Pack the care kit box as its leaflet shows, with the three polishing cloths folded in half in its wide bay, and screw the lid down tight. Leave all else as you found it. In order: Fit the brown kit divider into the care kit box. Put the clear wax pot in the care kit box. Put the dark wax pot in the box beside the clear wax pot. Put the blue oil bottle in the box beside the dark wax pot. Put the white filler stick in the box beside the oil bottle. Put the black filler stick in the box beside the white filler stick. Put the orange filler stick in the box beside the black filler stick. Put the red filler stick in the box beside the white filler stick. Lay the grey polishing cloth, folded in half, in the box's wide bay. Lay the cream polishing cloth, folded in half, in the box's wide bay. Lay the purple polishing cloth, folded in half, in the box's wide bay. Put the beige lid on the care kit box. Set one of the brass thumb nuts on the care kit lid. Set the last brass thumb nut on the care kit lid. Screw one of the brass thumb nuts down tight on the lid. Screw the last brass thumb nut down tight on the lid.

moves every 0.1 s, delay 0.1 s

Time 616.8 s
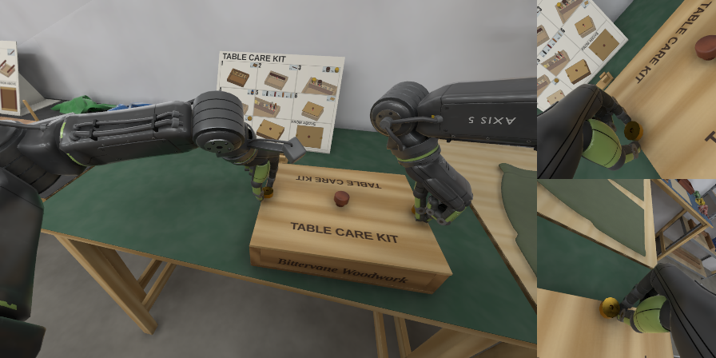C539 R574583324500600501587501451000t514543625i517553626m506544569r490541562l479540556e593516277 L498583343500600500458500409017t514475624i516431626m507456569r490458562l479459556e412546315

hold
Lm500500502r500501501l500501501
Li499500500m499501504r500502503l500500502
Lm499501505r500502504l500500502
Rt503512495i502486495 Lt500496501i499506500r500501503l500501503
Rt504524489i504474488m500500499r499500499l500500499
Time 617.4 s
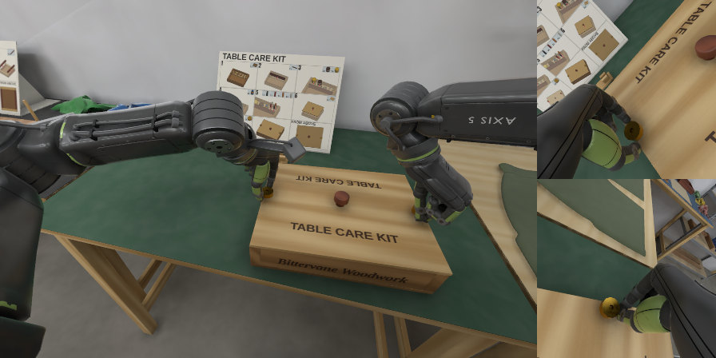C539 R574583324500600501587501451000t514543625i517553626m506544569r490541562l479540556e593516277 L498583343500600500458500409017t515476624i515430626m506457574r490460565l479459558e412546315

Rt506533483i507466482m500500497r499500498l500501498 Lt500496500i500507499
Rt505530485i506470484r500500497 Lt500494500i500502500
Rt504523490i504477489m500500497l500501498 Lt501496499i501506499
Rt504513495i502487495m500500499r500500499l501500499 Lt502483495i503519494m500500498r500499498l500500499
Rt505516494i503484493m500500501l501499500 Lt503470488i505531487m500500497r500500497l500500497
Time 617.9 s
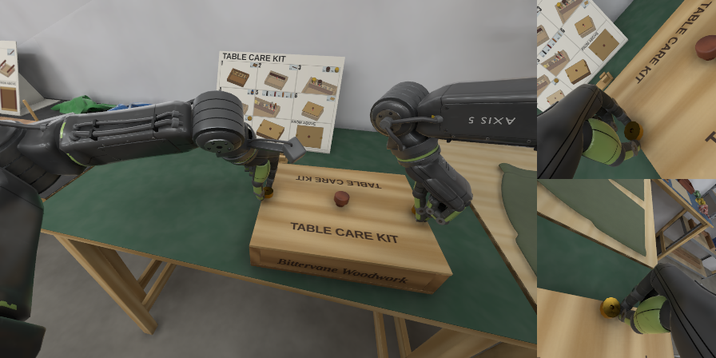C539 R574583324500600502587501451000t511544624i517550625m506544566r490541559l478541554e593516276 L498583343500600500458500409011t515471625i515434626m506457574r490460566l479461559e412546315

Rt506518493i503483492r500500501 Lt504464484i507537482l501500497
Rt506520492i504480491 Lt504465484m500500497r500500497
Rt507529486i506471485m500500499r500501500 Lt504465484m500500497r500500497l501499498
Rt508532484i507468482r500501498l500501499 Lm500500497l500500498
Rt507527487i505473486m500501498 Lm500500497r500500497l500500498
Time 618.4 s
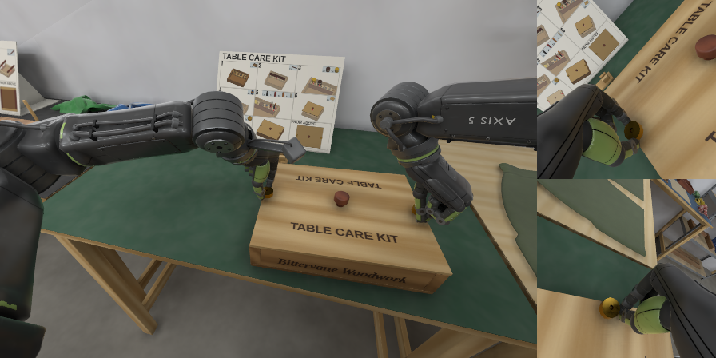C539 R574583324500600501587500451000t511544624i517550625m506544567r490541560l479540554e593516277 L498583343500600500458500409008t515470624i515436626m506457570r490460562l479460556e412546315

Rt506501500i500499499m500501500r499500500 Lm500500497r500500497l500500498
Rt507494503i499506502m500499504r500499503l500499503
R501504499t510525489i505478486m500499501r500500501l500499501 Lm500500497r500499498l500499498
Rt510520492i504481490
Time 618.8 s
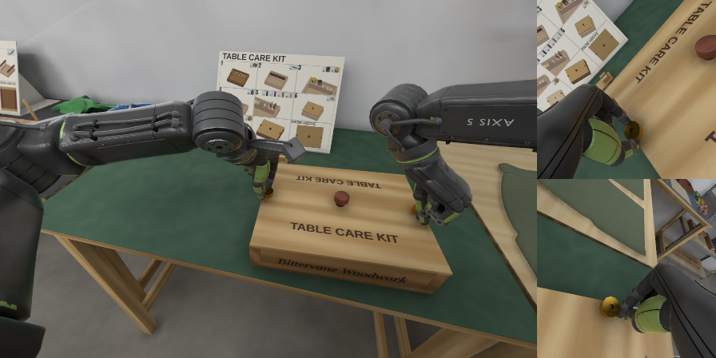C539 R574584324500600501587500451000t508550621i518543622m506545566r490542559l478541553e593516277 L498583343500600500458500409008t515470624i515435626m506457567r491460559l479460554e412546315

R501505499t509515495i503486493m500500499
R501506499t508508498i501494497 Lm500499498r499499499l500499499
Rt508503500i500498499m500499501r500499501
Rt508501501i500499500m500498502r500499502l501500501
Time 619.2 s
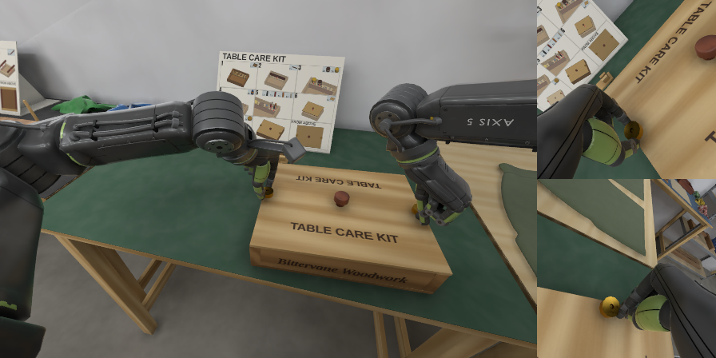C539 R574584324500600501587500451000t508551622i518542622m506545567r490542559l478540554e593516277 L498583343500600500458500409009t515469624i515435626m506456564r490459558l479459552e412546316

Rm500498503l501500502 Lm500499499r500499499l500499499
Rr500500502
R501506499
Rm500499502l500500501
Rt508502500
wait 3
R501505499
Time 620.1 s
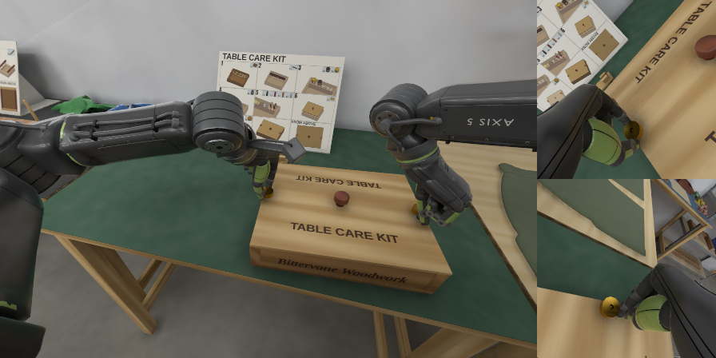C539 R574584324500600501587500451000t508551622i518543623m506544568r490541562l479540556e593517277 L498583343500600500458500409009t515469624i515435626m506455563r490458556l478458551e412546316

hold
R501506499
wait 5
L501498499500502500500
L501498499500504500500
L501499500500504500500
L501499499500504500500
L501498499500504500500
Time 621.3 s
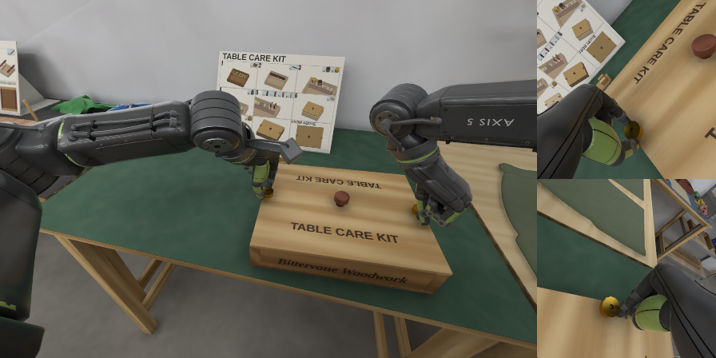C539 R574584324500600501587500451000t508551622i518543623m506544568r490541562l479540556e593517277 L498583343500600500454501411009t515470624i515436626m506455563r490458556l478458551e411546315

L501498499500504500500t504469486i506534484r500499499
L502499498500504500500t507468485i507536482
L502498497500504500500t510470486
L503498497500504500500
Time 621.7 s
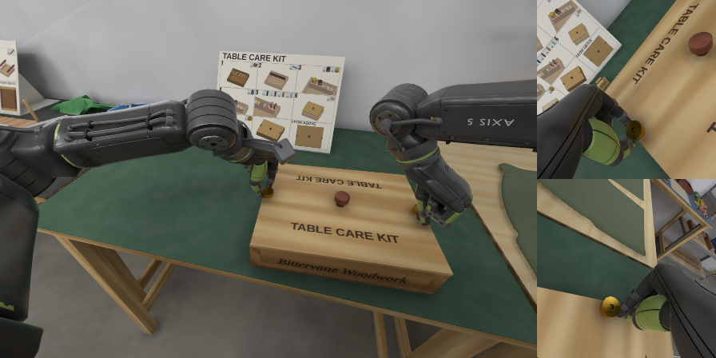C539 R573582325500600501587500452000t508551622i518544623m506544568r490541562l479540556e593515278 L496581344500600501450501414005t510466623i516437626m506455562r490457556l478458551e409545314

L503498497500504500500
L503498497499504500500
R501505499 L503498497499504500500
L502498497500504500500
